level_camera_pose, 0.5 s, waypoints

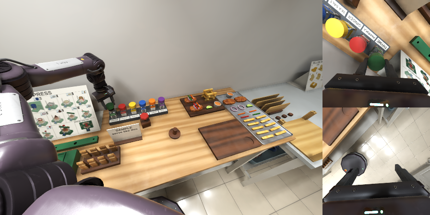R 581 350 32, 0 100 0, 94 0 -34, 110. L -338 484 510, 0 100 0, -64 0 -77, 47. Base. Head 20 44. Camera 619, 0 70 71, 100 0 0
R645588258500600500594500466110 L415621378500600500436500423047 B500500500 E500500

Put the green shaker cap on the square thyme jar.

L416621377500600500436500423042
